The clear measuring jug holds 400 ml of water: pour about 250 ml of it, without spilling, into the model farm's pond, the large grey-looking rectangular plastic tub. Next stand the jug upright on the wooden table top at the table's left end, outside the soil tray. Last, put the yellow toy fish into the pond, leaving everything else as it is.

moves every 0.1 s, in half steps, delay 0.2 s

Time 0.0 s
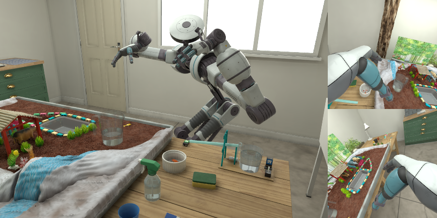C520 R426566661486565425406516531119t521486652i530630654m506630655e431561799 L514545538425566495514523596119t521513652i530370654m506370654e624608541

hold
Lt500502500i500497499m500499500
Lt500510496i500488494m500493496
L500500500t499519490i500478486m500483489
Lt501524485i500475480m500479486
Lt499521484i500482484m500481485
Lt501513488i500491491m500490490
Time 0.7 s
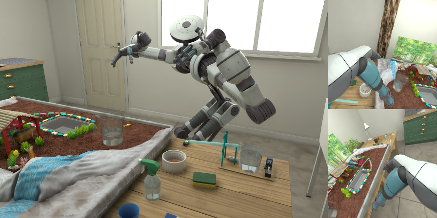C520 R426566661486565425406516531119t521486652i530630654m506630655e431561799 L514545538425566495514523596119t521532643i530351642m506354645e624608541

Lt499506493i500496495m500491491
Lt497501497
Lt500500498i500501500m500499499
L493506497500500502500t501496503i500506506m500506506
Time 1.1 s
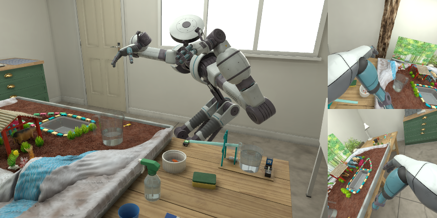C520 R426566661486565425406516531119t521486652i530630654m506630655e431561799 L514545538425566495514523596119t520544631i530341631m506340632e624608541

L482516492501502504500t502493507i500509509m500509509
L465532481504502509500t501490510i500511510m500511510
L449546472505502513500t500489508i500511509m500511509
L433562464506504517500t500489507i500506504m500506504
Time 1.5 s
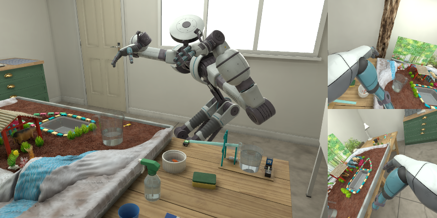C520 R426566661486565425406516531119t521486652i530630654m506630655e431561799 L511548536423564496514523596119t521538637i530350640m506349641e624611542

L419572458507506521500t500491505i500506504m500505504
L412578454508506525500t500494504i500504503m500504503
L410580454508504525500t500500501i500501500m500501500e500548527
L417574457507504523500t500501499i500506502m500504500e498540521
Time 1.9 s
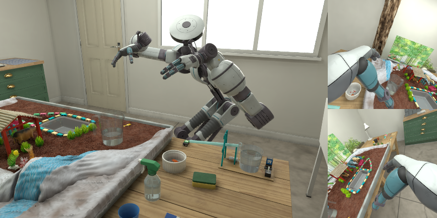C520 R426566661486565425406516531119t521486652i530630654m506630655e431561799 L497559529417555501515520597119t522526644i530357645m506356646e625618546

L426566463507504521500t500507496i500501501m500501501e493536516
L445550471504502518500t500502498i500500501e488532513
L461534480503502514500t500497502
L479518488t500491504i500503501m500501500
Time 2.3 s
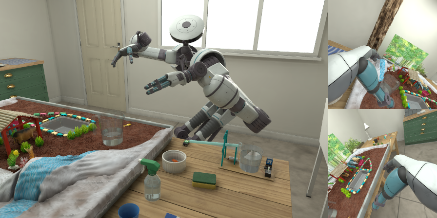C520 R426566661486565425406516532119t521486652i530630654m506630655e431561799 L480573521410543507516518597119t522529643i530361647m506359648e625626550

Lt500485506i500509503m500505501
Lt500499500i500499500m500499500
L500500500t500500499i500499500m500501500
Lt500507498i500495498m500497500
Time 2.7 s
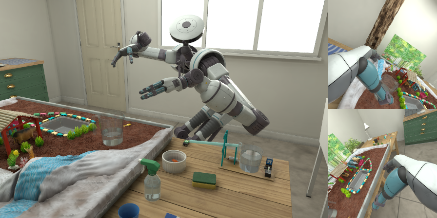C520 R426566661486565425406516531119t521486652i530630654m506630655e431561799 L476576519408539508515518597119t521518648i530365649m506361649e623629551

L500502500t500504499m500499500
R500502500 Li500498499
Re503496503 Le503496505
Re505492505 Le504492507
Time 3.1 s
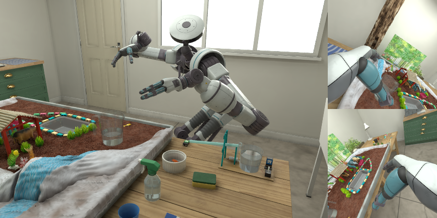C520 R426566661486565425406516531119t521486652i530630654m506630655e431561799 L476576519408539507515518597119t521524646i530360647m506359649e623629551

Re505488505 Le505492511
Re505490505 L500504500e505494513
Re506486507 Le507490515
R500504500e508484507 Le507488515
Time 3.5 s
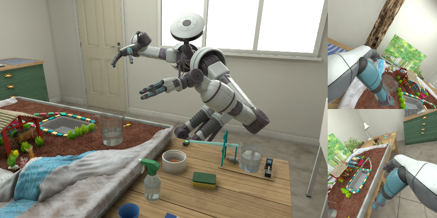C520 R426566661486565425406516531119t521486652i530630654m506630655e432559800 L476576519408539507515518597119t521524646i530360647m506359649e624628553

Re508482507 Le508488517
Re508482507 Le509486521
Re508480508 Le509484523
Re510478508 L502502502e509484523
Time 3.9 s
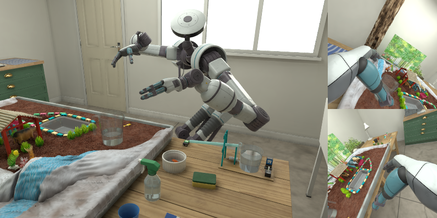C520 R426567661486565425406516531119t521486652i530630654m506630655e434555801 L476576519408539507515518597119t521524646i530360647m506359648e625625557

Re508480507 Le507486523
Re508480507 Le507484521
Re508478507 Le505484521
Re508478507 Le505484523
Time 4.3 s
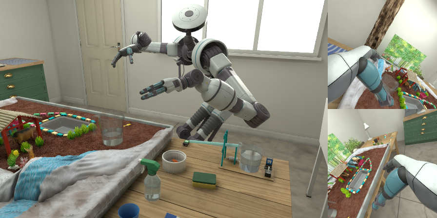C520 R426567661486564425406516531119t521486652i530630654m506630655e435551803 L476576519408539507515518597119t521524646i530360647m506359648e627622561

Re510478506 Le505482523
Re510476506 Le506480525
Re510474506 Le506480525
Re510474506 Le506480525
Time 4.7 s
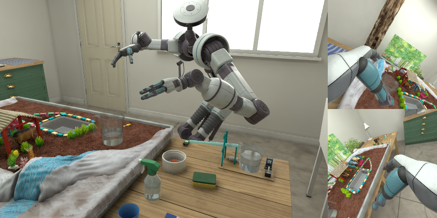C520 R426566661486564425406516531119t521486652i530630654m506630655e437547804 L476576519408539507515518597119t521524646i530360647m506359648e628619565

Re511474506 Le506480525
Re511472506 Le506478525
R498500502e511470506 Le506476525
Re511470506 L502500502e505476523
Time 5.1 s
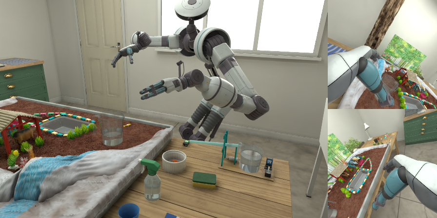C520 R426567661486564425406516531119t521486652i530630654m506630655e439541805 L476576519408539507515518597119t521524646i530360647m506359648e629614571

R500500500e511474504 Le504480520
R500498500e509480502 L500500500e501484516
Re506486501 Le501488512
L500496500
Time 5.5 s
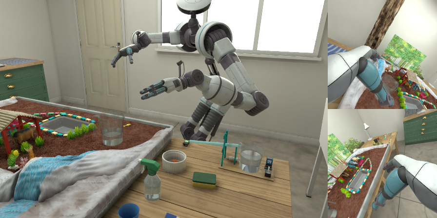C520 R426567661486564425406516531119t521486652i530630654m506630655e441535806 L476576519408539508515517597119t521524646i530360647m506359648e630610575

R500498500e502490500 Le501494506
hold
hold
hold
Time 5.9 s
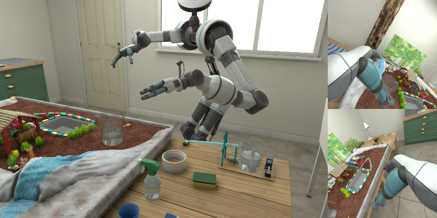C520 R426566661486564425406516531119t521486652i530630654m506630655e442533806 L476575519408539507515518597119t521524646i530360647m506359648e630608577

hold
hold
hold
L503504487498494500500
L510510469498488500500
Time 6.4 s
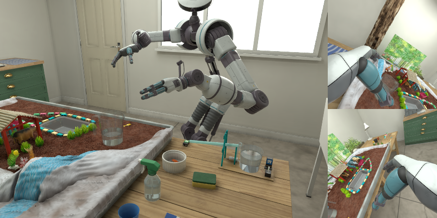C520 R426566661486564425406516531119t521486652i530630654m506630655e442534806 L476576519408539507515517597119t521524646i530360647m506359648e630608577

L516518449496478501500e474536532
L518524435494470501500
L512540434494460501500
L499556449498450500500e379602600
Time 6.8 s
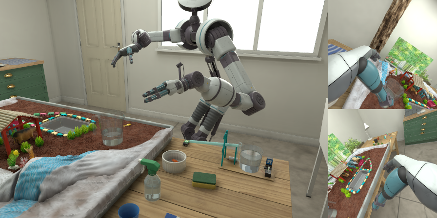C520 R426566661486564425406516531119t521486652i530630654m506630655e442533806 L479579509408538494502520598119t521524646i530360647m506359648e625615582

L469564501506446501500e363594604
L442566552512446499500e365574593
L428562583515448501500e355564604
L428560590516450500500e345552616
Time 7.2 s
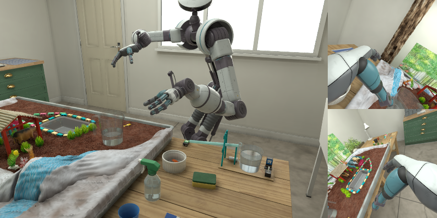C520 R426566661486565425406516531119t521486652i530630654m506630655e442533806 L475592506415539465469516594119t521524646i530360647m506359648e601632601

L426558592516454500500e366530587
L426556590516456500500e397508535
L427560577516458500500e414492490
L429558559515462501500e416484471
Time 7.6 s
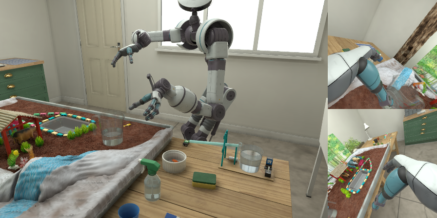C520 R426566661486564425406516531119t521486652i530630654m506630655e442533806 L462604523430544444440506580119t521524646i530360647m506359648e576639617

L433552523510474500500e422482472
L439546491508486498500e439482466
L453532473e460482468
L472520473e478488476
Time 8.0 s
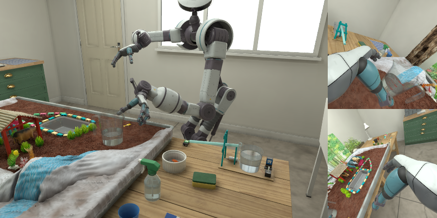C520 R426566661486565425406516531119t521486652i530630654m506630655e442533806 L450614529441547434426501567119t521524646i530360647m506359648e564637613

L489510486
L497502497
L500498500500500500500
hold
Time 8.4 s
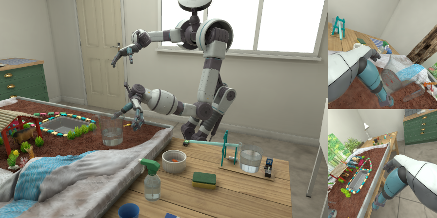C520 R426566661486564425406516531119t521486652i530630654m506630655e442533806 L445618525442548434425500566119t521524646i530360647m506359648e558635609

R500500500 L500502498
L494508491
L486512485
L478518476
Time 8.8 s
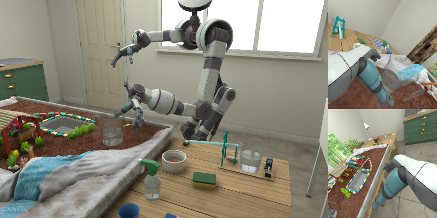C520 R426566661486564425406516531119t521486652i530630654m506630655e442533806 L444618524442548434425500566119t521524646i530360647m506359648e558634609

L473520471
L475522469
L476518473e482488483
L480514476
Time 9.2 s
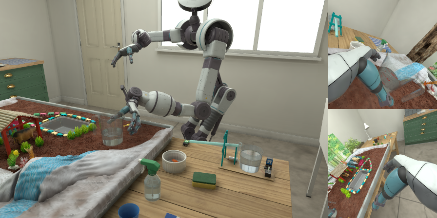C520 R426566661486564425406516531119t521486652i530630654m506630655e442533806 L439622519442548434425500566119t521524646i530360647m506359648e554633607

L484510481
L492508490
hold
L500498500
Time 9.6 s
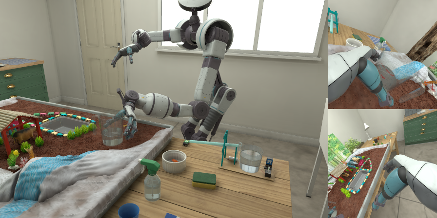C520 R426566661486564425406516531119t521486652i530630654m506630655e442533806 L436624515442548434425500566119t521524646i530360647m506359648e551631605

hold
Lt500498501i500501501m500502501
Lt500494503i500505503m500506503
Lt500491505i500508505m500509505
Lt500490506i500510506m500510505
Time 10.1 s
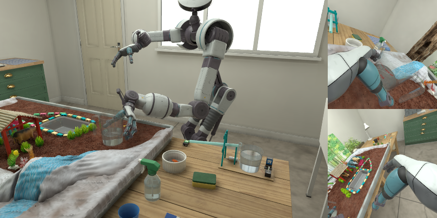C520 R426566661486564425406516531119t521486652i530630654m506630655e442533806 L436624515442548434425500566119t521522647i530361648m506361650e551631605

Lt500491504i500511504m500511503
Lt500490503i500511503m500511501
Lt500492502i500509501m500511500
Lt500498500m500510500
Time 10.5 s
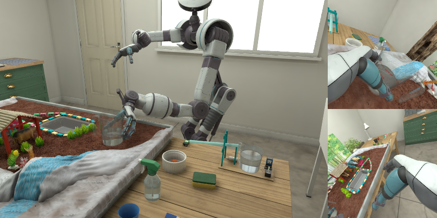C520 R426566661486564425406516531119t521486652i530630654m506630655e442533806 L436624515442548434425500566116t521512652i530375654m506375654e551631605

Lt500505498i500499500m500510500
Lt500506498m500505500
Lt500493502i500505501m500501500
Lt500480504i500513501m500503500
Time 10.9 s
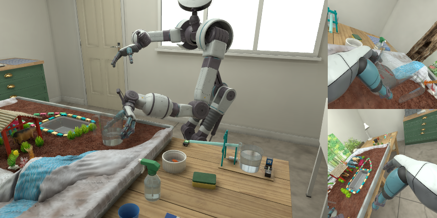C520 R426566661486564425406516531119t521486652i530630654m506630655e442533806 L436624515442548434425500566112t522513652i530376654m506385654e551631605

Lt500470504i500518502m500507500
Lt500470503i500516501m500510500
Li500516501m500511499
Lt501471502
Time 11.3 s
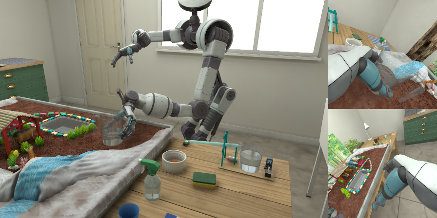C520 R426566661486564425406516531119t521486652i530630654m506630655e442533806 L436624515442548434425500566102t521507653i530383655m506385654e551631605

hold
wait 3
L500498500
L500484500
L500464500
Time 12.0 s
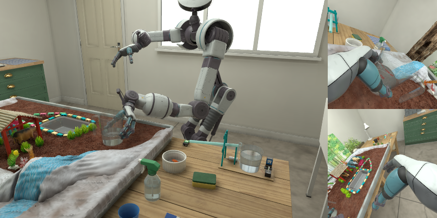C520 R426566661486564425406516531119t521486652i530630654m506630655e442533806 L436624515442548434425500566101t522507653i530384655m506386654e551631605

L498434500500500500500
L495412503e476486483
L485400516503504503500e468484483
L471404527505510505500e461484492
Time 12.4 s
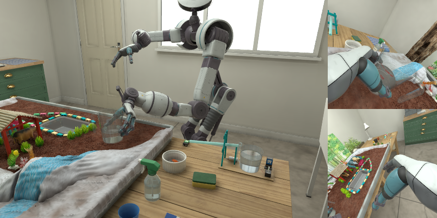C520 R426566661486564425406516531119t521486652i530630654m506630655e442533806 L436618515442549434425500566101t519506653i530384655m505385654e549631604

L449424546508516508500e457486507
L433446558509520512500t504472503m501511500e456488516
L421472569512522516500e470488503
L416484574512524516500e477488491
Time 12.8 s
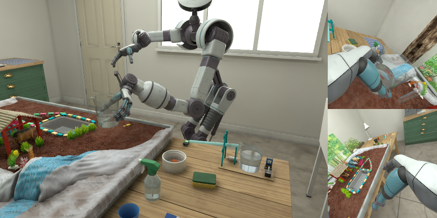C520 R426566661486564425406516531119t521486652i530630654m506630655e442533806 L428599521435549441430494572101t519506653i530384655m505385654e540627603

L417490571512524516500e477490499
L416494574514526517500e478490495
L416492576514526517500t505472503e481484488
L418492573512526518500e479488496
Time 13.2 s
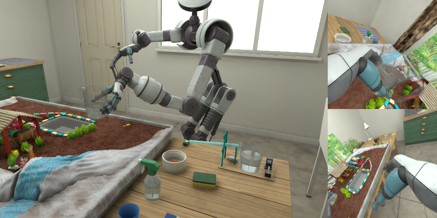C520 R426566661486565425406516531119t521486652i530630654m506630655e442533806 L410596536422545457444481581101t520506653i530384655m506385654e534624603

L416490574514526517500e476484493
L416498574514526517500e476482485
L415498570512526518500e476484493
L415506572514528515500e475488508
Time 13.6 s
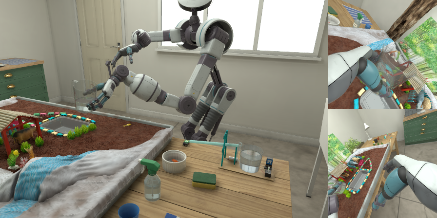C520 R426566661486564425406516531119t521486652i530630654m506630655e442533806 L392595552411539475462468587101t521506653i530384655m506386654e529621601

L416510574514528515500e477482491
L416516574514526517500e479482488
L419530569514524517500e479490505
L419536569514524515500e474494522
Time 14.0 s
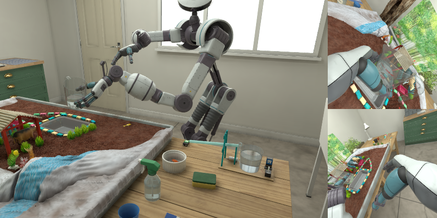C520 R426566661486564425406516531119t521486652i530630654m506630655e442533806 L373596567405530495482457589101t522506653i530384655m506386654e523617600

L421544569512524516500e475494526
L424548566512524516500e473494526
L431548560511520514500e475492524
L441544550509518512500
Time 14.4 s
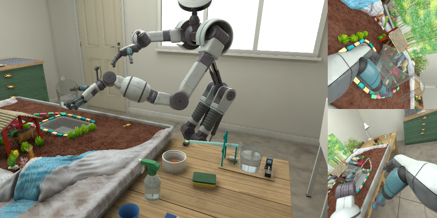C520 R426566661486564425406516531119t521486652i530630654m506630655e442533806 L356603582403519513502449586101t522506653i530384655m506385654e517616605

L455532539506514509500
L473522524506508507500
L488508513
L499504504502502502500
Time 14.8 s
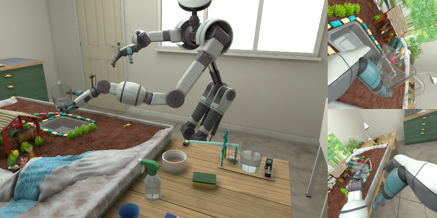C520 R426566661486564425406516531119t521486652i530630654m506630655e442533806 L345611591404511524514445582101t522506653i530384655m506385654e513614608

hold
hold
L502498500508496507500
L504496499516494515500
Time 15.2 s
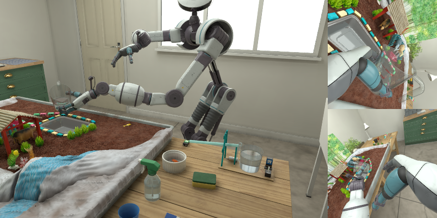C520 R426566661486564425406516531119t521486652i530630654m506630655e442533806 L343612593404509527517444581101t522506653i530384655m506385654e513614609

L502496502524494517500
L500494502526496515500e505508513
L500492502525498513500
L502496500523500511500
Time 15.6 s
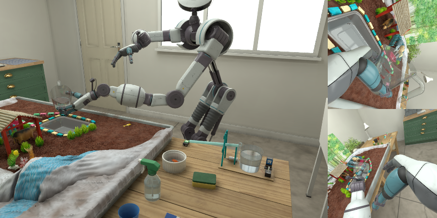C520 R426566661486564425406516531119t521486652i530630654m506630655e442533806 L343612592403500524519438576101t522506653i530384655m506385654e514616613

L502496500519500510500
L502494500512500508500t502473502
L502496500510500506500
L500494500511500506500
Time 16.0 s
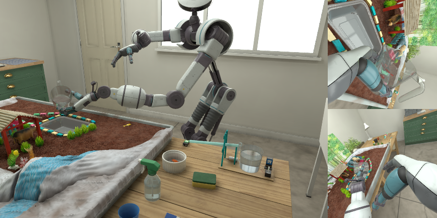C520 R426566661486564425406516531119t521486652i530630654m506630655e442533806 L343610592403487522525428564101t522506653i530384655m506385654e515617614

L500494500511500504500
L502494500509500504500
L502494498509500504500
L502496498510500506500
